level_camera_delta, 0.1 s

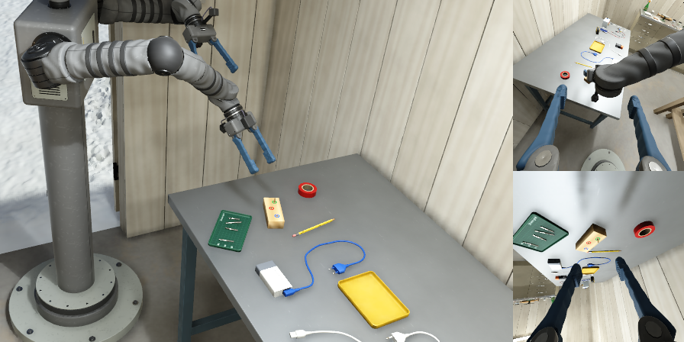R 127 1040 1579, 56 70 -45, 63 0 78, 70. L -39 833 1778, 47 55 -69, -77 -11 -62, 124. Camera 1189, 6 56 83, 99 -11 0

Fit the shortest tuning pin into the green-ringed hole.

R496492503500501501500 L500500500500500500500
